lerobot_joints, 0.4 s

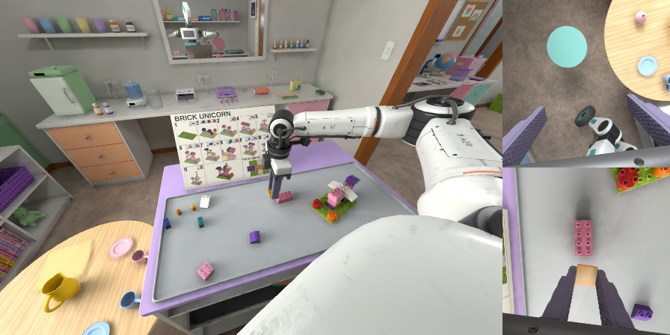R joints 93 71 -103 108 -92 80 -24, 418 -362 73, 0 0 -100, -88 48 0, 31. L joints -51 69 73 121 -91 114 -111, 255 500 180, 0 0 -100, 84 -55 0, 128. Torso joints 333. Base. Head -37 40. Camera 138 -51 531, 61 -46 -65, -60 -80 0
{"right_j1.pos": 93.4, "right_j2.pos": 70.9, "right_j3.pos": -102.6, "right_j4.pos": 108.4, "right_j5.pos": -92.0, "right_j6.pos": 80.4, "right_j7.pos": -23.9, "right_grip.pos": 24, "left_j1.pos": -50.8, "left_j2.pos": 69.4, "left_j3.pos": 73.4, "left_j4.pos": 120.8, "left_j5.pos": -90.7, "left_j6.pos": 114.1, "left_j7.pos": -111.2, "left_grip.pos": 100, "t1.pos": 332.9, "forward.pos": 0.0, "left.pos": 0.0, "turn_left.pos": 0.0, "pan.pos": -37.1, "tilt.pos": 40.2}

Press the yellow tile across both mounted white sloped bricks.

{"right_j1.pos": 98.9, "right_j2.pos": 87.6, "right_j3.pos": -99.1, "right_j4.pos": 113.7, "right_j5.pos": -90.0, "right_j6.pos": 89.4, "right_j7.pos": -45.9, "right_grip.pos": 16, "left_j1.pos": -50.8, "left_j2.pos": 69.4, "left_j3.pos": 73.5, "left_j4.pos": 120.8, "left_j5.pos": -90.7, "left_j6.pos": 114.1, "left_j7.pos": -111.2, "left_grip.pos": 100, "t1.pos": 332.8, "forward.pos": -0.1, "left.pos": 0.0, "turn_left.pos": 0.0, "pan.pos": -37.0, "tilt.pos": 40.2}
